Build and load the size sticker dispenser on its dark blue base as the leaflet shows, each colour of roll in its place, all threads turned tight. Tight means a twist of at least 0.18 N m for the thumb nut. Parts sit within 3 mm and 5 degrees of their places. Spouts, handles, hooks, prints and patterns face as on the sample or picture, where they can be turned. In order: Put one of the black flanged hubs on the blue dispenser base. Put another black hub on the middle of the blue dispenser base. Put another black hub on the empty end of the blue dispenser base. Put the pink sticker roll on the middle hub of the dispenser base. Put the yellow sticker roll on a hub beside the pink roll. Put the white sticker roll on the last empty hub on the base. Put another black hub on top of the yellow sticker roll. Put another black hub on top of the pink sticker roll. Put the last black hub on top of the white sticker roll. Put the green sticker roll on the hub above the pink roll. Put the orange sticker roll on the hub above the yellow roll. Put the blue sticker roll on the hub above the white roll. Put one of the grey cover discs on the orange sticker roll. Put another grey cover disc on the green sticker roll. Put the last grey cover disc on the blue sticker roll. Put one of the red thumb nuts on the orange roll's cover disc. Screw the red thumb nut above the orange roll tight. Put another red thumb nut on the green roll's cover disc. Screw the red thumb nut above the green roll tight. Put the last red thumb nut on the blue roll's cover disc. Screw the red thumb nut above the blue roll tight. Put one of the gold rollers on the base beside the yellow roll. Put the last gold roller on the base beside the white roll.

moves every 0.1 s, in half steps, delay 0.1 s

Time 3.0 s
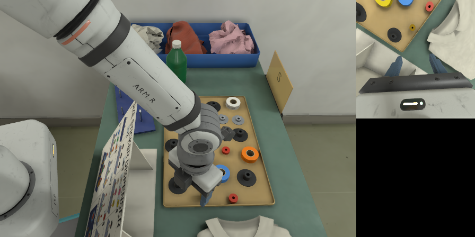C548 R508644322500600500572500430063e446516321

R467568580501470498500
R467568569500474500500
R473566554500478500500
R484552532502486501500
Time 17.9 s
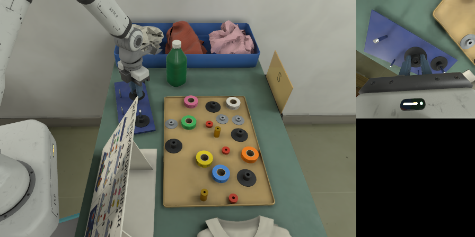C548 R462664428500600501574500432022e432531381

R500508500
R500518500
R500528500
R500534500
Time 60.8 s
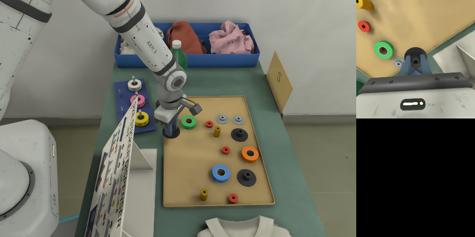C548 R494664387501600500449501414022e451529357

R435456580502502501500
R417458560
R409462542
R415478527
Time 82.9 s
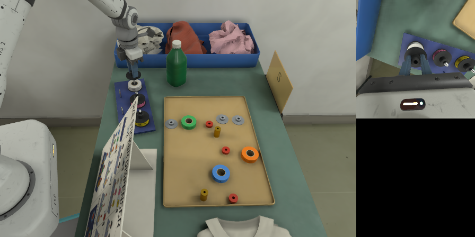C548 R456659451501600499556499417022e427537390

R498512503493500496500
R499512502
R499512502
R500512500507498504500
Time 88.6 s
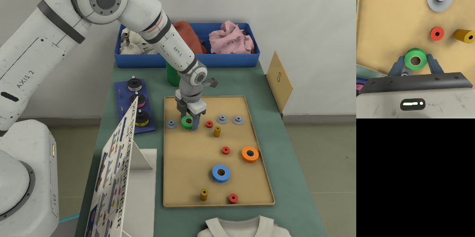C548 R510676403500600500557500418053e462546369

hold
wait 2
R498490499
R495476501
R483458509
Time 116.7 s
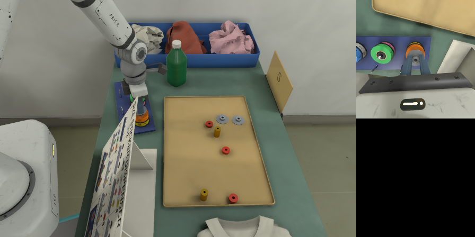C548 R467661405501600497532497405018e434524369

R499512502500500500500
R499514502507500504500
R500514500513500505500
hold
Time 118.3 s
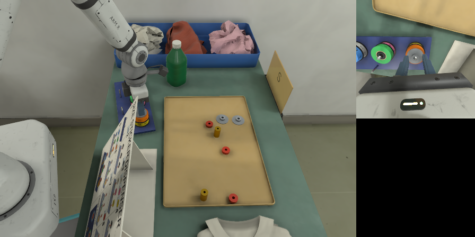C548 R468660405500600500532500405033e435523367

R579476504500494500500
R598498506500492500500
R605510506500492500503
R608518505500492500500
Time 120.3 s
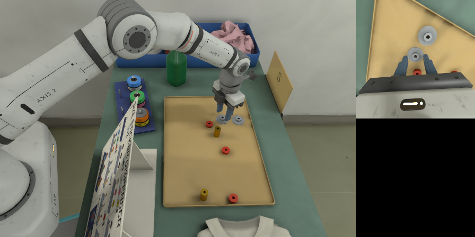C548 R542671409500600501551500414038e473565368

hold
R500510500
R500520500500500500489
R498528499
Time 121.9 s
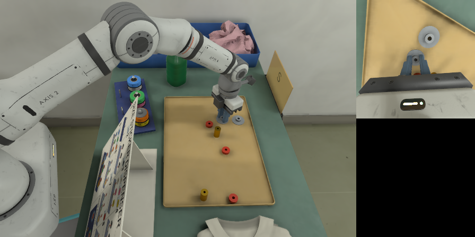C548 R541677409500600501551500414018e474568369

R478456506
R453446510500498500500
R425446517500496500500
R406456522500496500500
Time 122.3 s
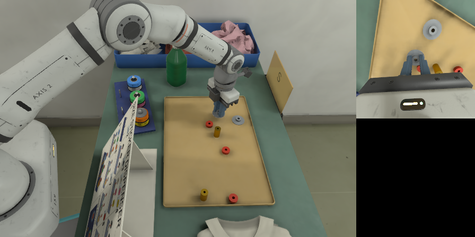C548 R537670410501600501551500414018e471560369

R396466523500496500500
R394472524499496502500
R394476524499496502500
R393478526499494502500
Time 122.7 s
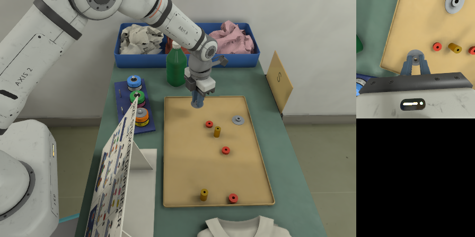C548 R515662416501600501554500416018e459545371

R393478526500494500500
R393476526500494500500
R394478524
R394478524499496502500
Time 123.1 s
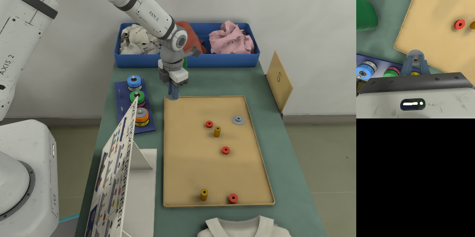C548 R493657421501600501558500418018e447535373

R391482525501496503500
R393484526501494503500
R402494522
R417504519500498500500
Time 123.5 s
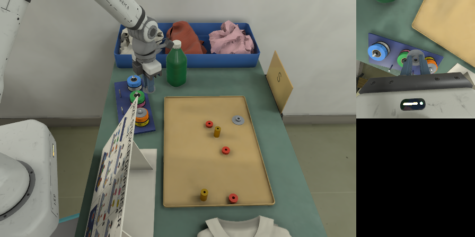C548 R471654426500600501560500420017e435528374

R446516513500498500500
R473520507
R492516502
hold
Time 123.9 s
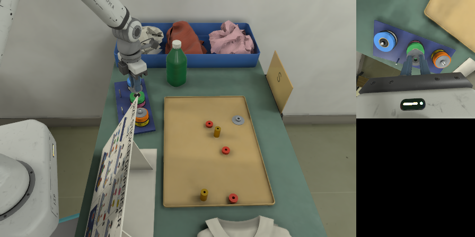C548 R462657428500600501561500421017e429527377

hold
hold
R501506498
R500514500
R500518500498500496500
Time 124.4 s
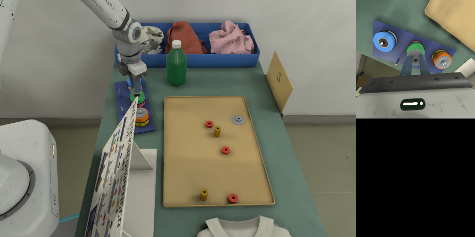C548 R461658428500600501561500421017e430528378

R501516503494500494500
R499512502494500494500
R498510503494500494500
R497512501
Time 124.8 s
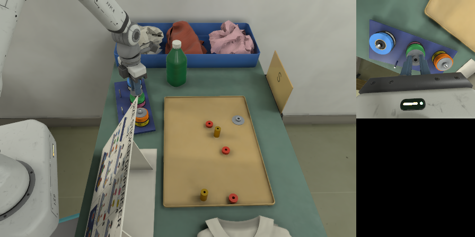C548 R461661428503600498561496421017e430530380

R499512502500500500500
R500514500506500506500
R501512498509500508500
R501508498508500507500
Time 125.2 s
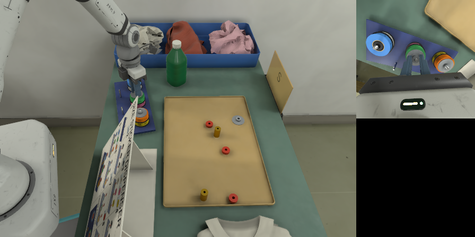C548 R461663428504600496561495421017e430531382

hold
hold
hold
R500500500500500500516
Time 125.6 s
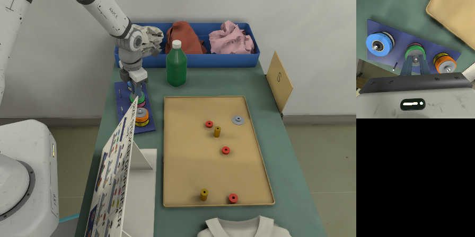C548 R462664428501600501561500421017e432531381

hold
hold
hold
hold
hold
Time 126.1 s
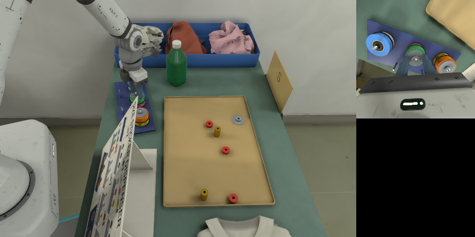C548 R462664428501600501561500421033e432531381

R500494500
R500480500
R505464499
R518448497
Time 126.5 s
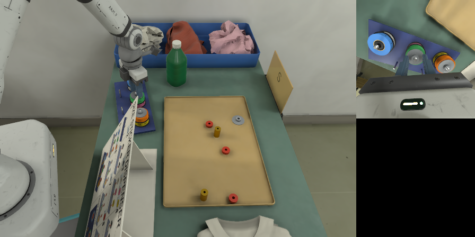C548 R462662428501600501561500421033e431531380

R545450489
R579468483
R603492479
R613508477
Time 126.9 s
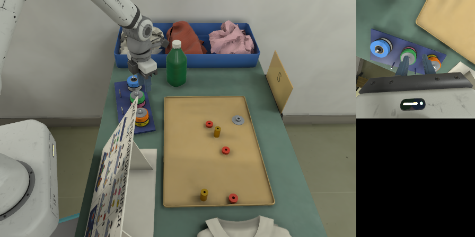C548 R473654426501600501561500421033e433527375

R614514476500500500503
R616516475
R616516475500500500505
R616516475
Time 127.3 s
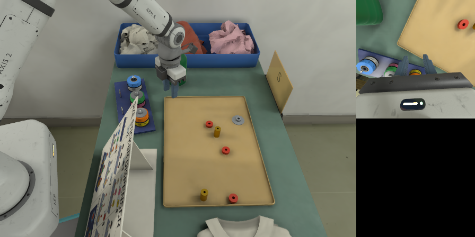C548 R496656421500600501561501421038e446534373

R615516477
R615516477
R615518477
R616518475
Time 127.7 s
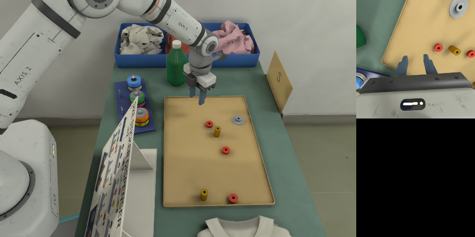C548 R520660416500600501561501421038e459545371

R616518475501498498500
R614520476
R608526477
R597534480
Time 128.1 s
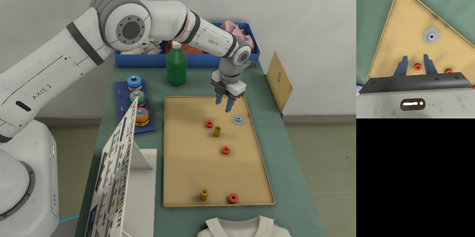C548 R540663412500600501562501421038e471560368

R574536485
R542532492
R517522498
R504510500
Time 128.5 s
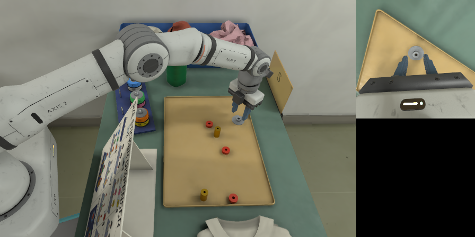C548 R556670408500600501562501421038e479578367

hold
hold
hold
hold
hold
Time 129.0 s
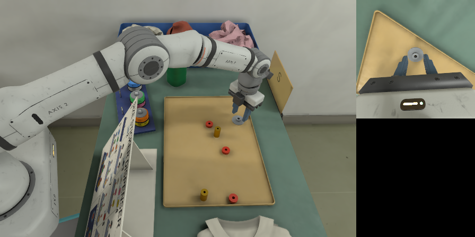C548 R556671408500600501562501421038e480579367

R500510500
R500520500498500499489
R498528499
R497526501500500500500
R498518499
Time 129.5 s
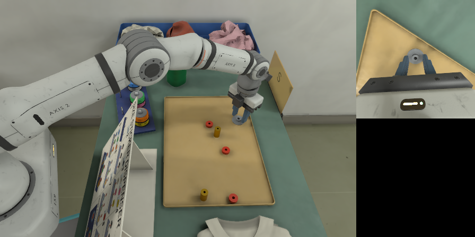C548 R556675408501600500562500421030e480581367

hold
R500502500500500500487
hold
hold
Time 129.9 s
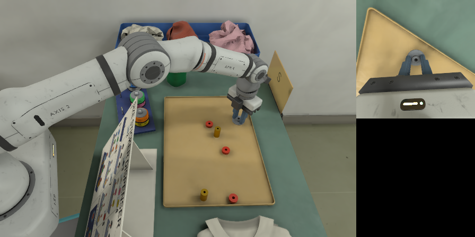C548 R556677408501600501562500421019e480583367

hold
R500502500500500500495
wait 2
R500490500
R496476502
R478456510
R451446520500498500500
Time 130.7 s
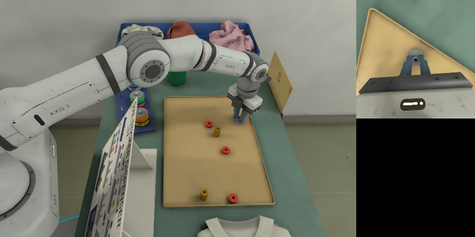C548 R556675409501600501562500421018e480581367

R424448532
R405460540
R399470543499496502500
R396476544
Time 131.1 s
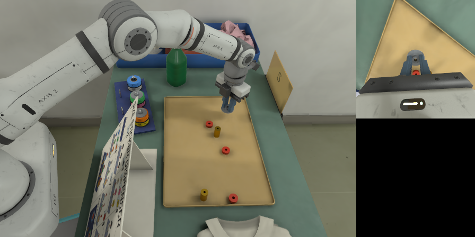C548 R542665414501600501562500422018e472564370

R396480544500496500500
R395482545
R395482545500496500500
R395484545
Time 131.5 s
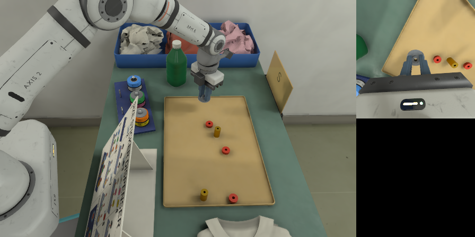C548 R524662422501600500564500423018e461551375

R396484544501496503500
R396482544501496503500
R396482544499496502500
R395482545500496500500
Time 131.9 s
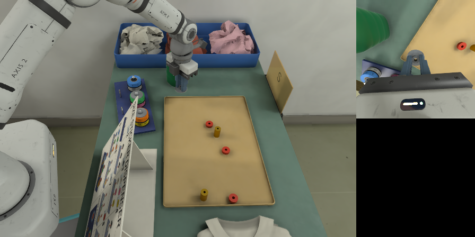C548 R500658432500600501566500425018e449542379

R395484545500496500500
R396482544
R396486544500496500500
R396488544
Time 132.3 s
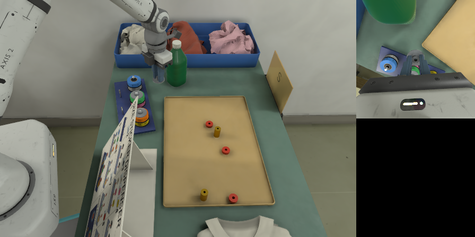C548 R479655441501600500568500427018e438537383

R402500541
R417508535501498503500
R446518522
R474522513
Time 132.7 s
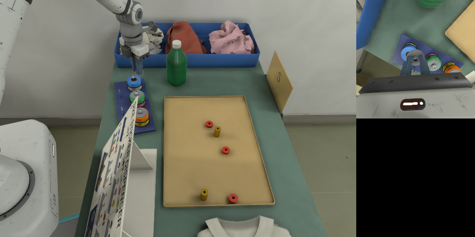C548 R460654449501600500569500428018e427535387

R493516505
R499506502
hold
hold
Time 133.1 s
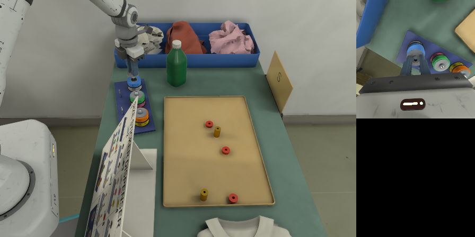C548 R456657451500600501570501428018e426536389

hold
R500506500
R500514500
R500518500498500496500
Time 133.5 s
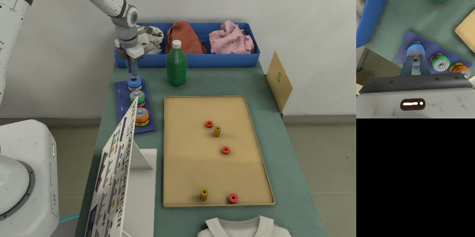C548 R456658451500600501570501428018e427536389

R500516500494500494500
R499512502494500494500
R496512502494500494500
R497512501
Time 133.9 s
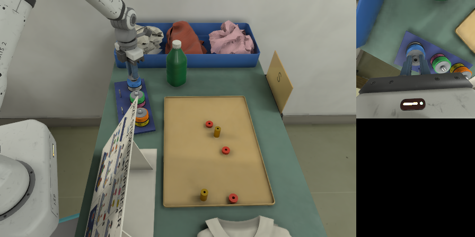C548 R456661451503600497570496428018e426539391

R497512501
R500512500506500506500
R500512500510500510500
hold
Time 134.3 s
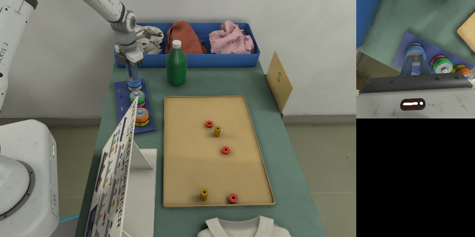C548 R456664451502600498570497428018e426540393

R501502498
hold
hold
R500500500500500500515
hold
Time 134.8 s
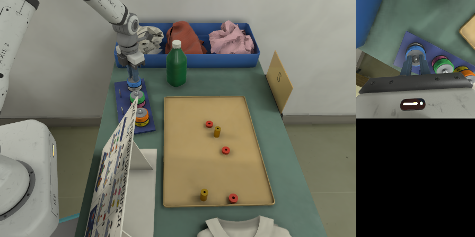C548 R456664451500600501570500428018e428540392

hold
hold
hold
hold
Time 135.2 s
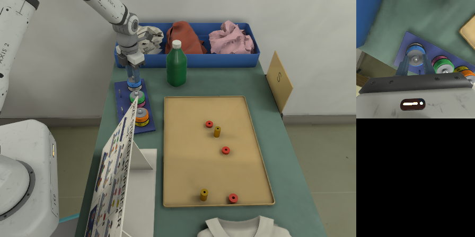C548 R456664451500600501570500428033e428540392

R500494500
R500482500
R507464495500496500500
R517448487500490500500
R539450472500482500500
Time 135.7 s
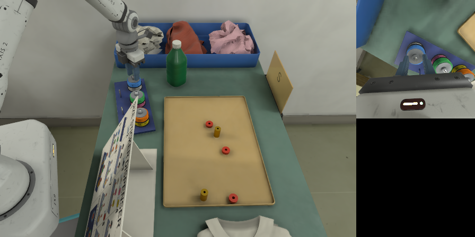C548 R456662451500600501570500428033e427538390

R566468455500472500500
R584492442500464500500
R589508438500462500500
R588514440500460500507
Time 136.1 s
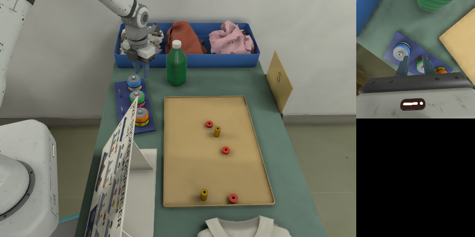C548 R468654443500600501582500443033e432534383

R584516442498460499500
R583516444498458499512
R580516445500458500500
R580514445500460500500
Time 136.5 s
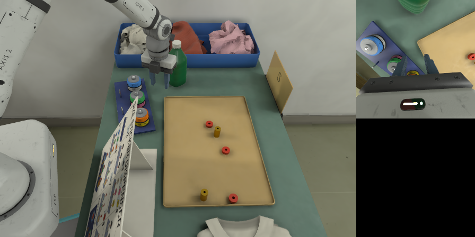C548 R486657431500600500595500468045e442536378

R581514443500460500500
R581514443499458497500
R582516441501458498500
R585518441500460500500
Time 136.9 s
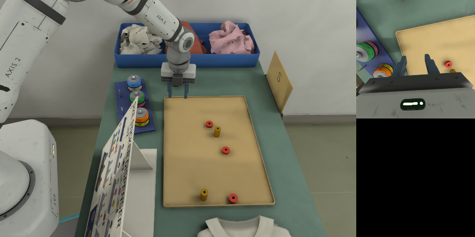C548 R502660420500600501600500496045e451539373

R588520440500460500500
R587526442498462499500
R581534443499464497500
R563538456501474498500
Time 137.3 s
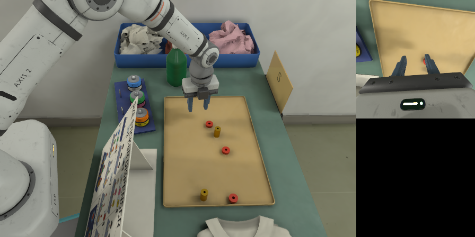C548 R520664408500600501597500524045e462545367

R536534474500486500500
R514522492
R503510499
hold
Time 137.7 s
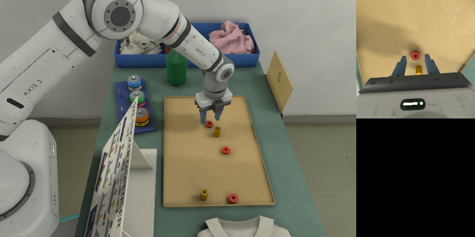C548 R529671402500600500593500536045e468552365

hold
hold
R497510501
R497522501501500498489
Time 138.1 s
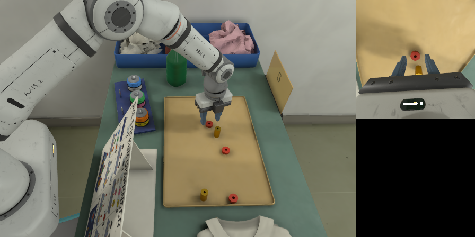C548 R529671402500600500594500535045e468552365

R497528501
R500524500
R500514500
hold
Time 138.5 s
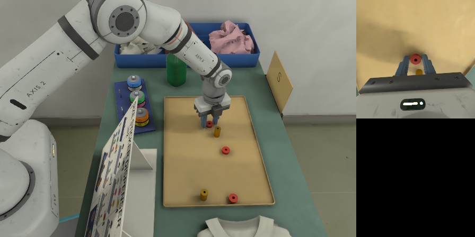C548 R528676402501600501593499535034e469555366

hold
R498500499500500500489
hold
R500500500
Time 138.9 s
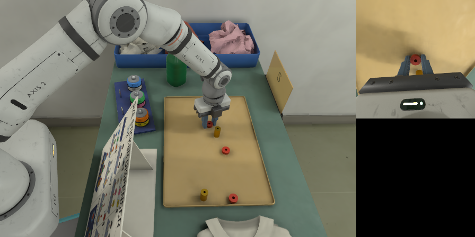C548 R528677402501600501594499535026e470555366

hold
R500500500500500500497
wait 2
R500488500
R496474500
R478456501500490500500
R455446502500480500500
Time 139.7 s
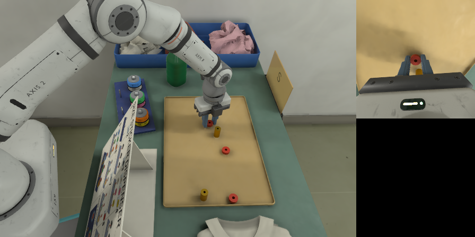C548 R528675402501600501593499535026e469554366

R435448504500470500500
R425456505499464502500
R424468504499462502500
R425472505500462500500
